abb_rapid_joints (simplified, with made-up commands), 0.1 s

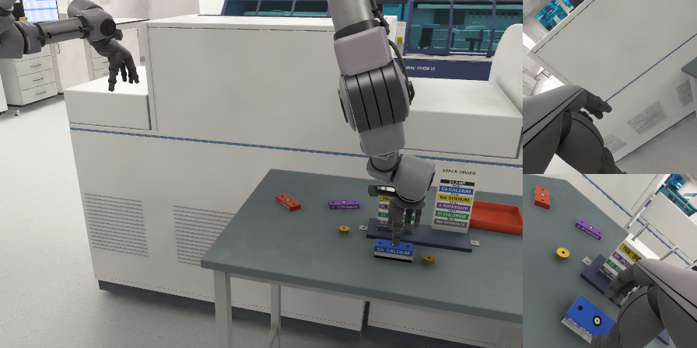R joints -27 20 82 34 -19 -17, 249 -406 66, 0 0 -100, 100 6 0, 54, tips 14 13 124, 24 81 126, 5 82 126, -14 82 122, -35 80 110. L joints -21 44 126 25 -62 28, 397 395 359, 0 0 -100, -100 0 0, 96, tips 15 12 123, 26 -105 124, 5 -106 125, -16 -106 122, -40 -102 103. Torso joints 788. Base. Camera -784 -376 628, 89 26 -38, 28 -96 -1
T_ROB_R: MoveAbsJ [-27.4,20.4,82.4,34.4,-19.3,-17.1], v10, fine, tool0;
T_ROB_R: g_MoveTo 53.6;
T_ROB_R: Set_thumb [14.5,12.9,124.3];
T_ROB_R: Set_index [23.6,81.2,126.1];
T_ROB_R: Set_middle [5.0,81.8,125.7];
T_ROB_R: Set_ring [-13.9,81.6,121.8];
T_ROB_R: Set_little [-34.9,79.6,109.6];
T_ROB_L: MoveAbsJ [-21.2,44.4,125.7,24.8,-61.9,27.6], v10, fine, tool0;
T_ROB_L: g_MoveTo 96.0;
T_ROB_L: Set_thumb [15.0,12.0,123.1];
T_ROB_L: Set_index [25.9,-105.4,124.4];
T_ROB_L: Set_middle [5.0,-106.2,125.3];
T_ROB_L: Set_ring [-16.1,-106.3,121.7];
T_ROB_L: Set_little [-39.7,-102.0,103.2];
Set_torso [788.3];
Set_base [0.0,0.0,0.0];

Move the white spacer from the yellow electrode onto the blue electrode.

T_ROB_R: MoveAbsJ [-31.4,22.8,91.1,27.5,-22.8,-6.9], v400, fine, tool0;
T_ROB_R: g_MoveTo 58.7;
T_ROB_R: Set_thumb [14.5,10.4,124.3];
T_ROB_R: Set_index [24.1,83.3,125.6];
T_ROB_R: Set_middle [5.0,84.1,125.6];
T_ROB_R: Set_ring [-14.1,84.0,121.7];
T_ROB_R: Set_little [-35.4,82.7,109.5];
T_ROB_L: MoveAbsJ [-21.2,44.3,125.7,24.7,-61.9,27.5], v10, fine, tool0;
Set_base [-0.1,0.0,0.0];
